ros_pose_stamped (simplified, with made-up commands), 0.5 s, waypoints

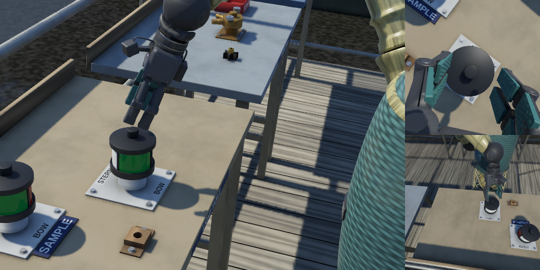R 632 -19 181, 34 12 -93, 34 -94 0, 66. Camera 272 935 722, 20 -84 -50, -96 -27 8
pose: {position: {x: 0.6318, y: -0.0190, z: 0.1807}, orientation: {x: -0.968, y: -0.170, z: -0.180, w: 0.029}}
gripper: {position: 0.0662}

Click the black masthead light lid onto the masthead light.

pose: {position: {x: 0.5640, y: -0.0431, z: 0.2424}, orientation: {x: -0.969, y: -0.169, z: -0.177, w: 0.031}}
gripper: {position: 0.0905}
